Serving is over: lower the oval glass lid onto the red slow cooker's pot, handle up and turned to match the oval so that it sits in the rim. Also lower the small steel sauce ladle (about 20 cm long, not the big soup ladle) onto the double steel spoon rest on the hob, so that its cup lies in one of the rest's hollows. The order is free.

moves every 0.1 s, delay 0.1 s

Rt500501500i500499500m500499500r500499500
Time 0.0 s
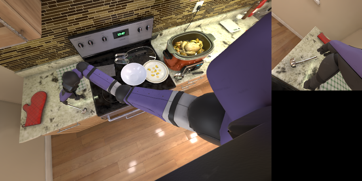C568 R388648296501600500407501464093t515490622i521603619m504605623r487605619l472601598e479610294

R500500503500501501500t500509500i500492502m500491500r500491500l500494503
R500500507500503501500t500512500i500490503m500488500r500488500l500492504
R501502514500505503500t500511500m500488500r500489500l500493504
R502503520501508504500t500511500i500491502m500488500r500490500l501494503
R505504529501512506500t500511500i500490501m500488500r500489500l501493503
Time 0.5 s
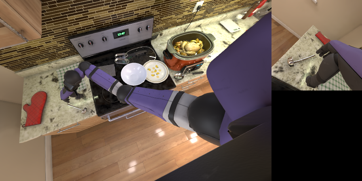C568 R389648302496600501404497472068t515506622i521590623m504588623r488589620l472592603e482613294

R505502537500516508500t500510500i500489501m500488500r500490500l501491503
R508503546500520510500t500507500i500488500m500493500r500489500l500490503
R511502551500523511500t500505500i500495500m500495500r500496500l500491502
R515502554500525511500t500505500i500496500m500496500r500496500l500496501
R518500555500525512500t500498500m500499500l500497501
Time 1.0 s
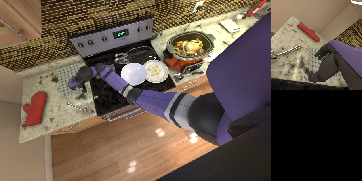C568 R393649326480598505402480508046t515517622i521578623m504577623r488578620l472580607e496624292

R520499554500526512500t501507498i500491499m500495499
R522498552501526512500t500501500i500498500m500499500
R523496551502526512500t500502500
R525496550503526511500t500509499i500496500m500498500
R527495550503526510500t500501500i500501500m500501500
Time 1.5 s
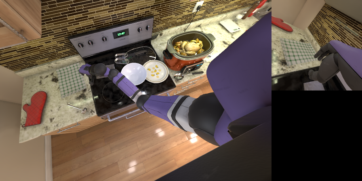C568 R404647352466592518421462547036t515523621i521572623m504574623r488577620l472578607e508632286

R528495548504526509500i500502500
R530493547506525508500
R531493545507525506500
R530493542507525505500
R527493536507523503500
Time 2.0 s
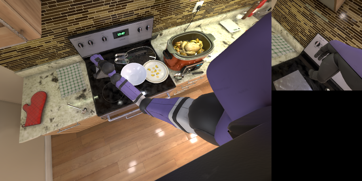C568 R418644374467586538448449569041t515520622i521576623m504576623r488577620l472578607e510634282

R524494529506520501500
R520494524505516500500
R514496517504512500500
R510497511503508500500
R505498505502505499500
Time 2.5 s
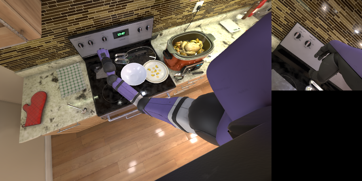C568 R428641385477582552468443576041t515520622i521576623m504576623r488577620l472578607e507633283

R502499502
hold
hold
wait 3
B497500500
B489500500
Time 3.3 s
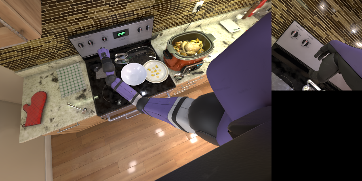C568 R428641385479582553469443576041t515520622i521576623m504576623r488577620l472578607e506633283

B477500500
B465500500
B454501500
B445501501
B438501501
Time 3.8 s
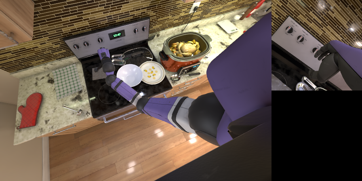C568 R428641385479582553469443576041t515520622i521576623m504576623r488577620l472578607e509633284

B432500501
B429501500
B427501500
B429501500
B432500501
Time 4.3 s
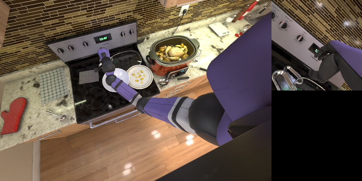C568 R429641386479582553469443576041t515520622i521576623m504576623r488577620l472578607e506633283

B437501501
B443501501
B452501500
B462500500
B473500500
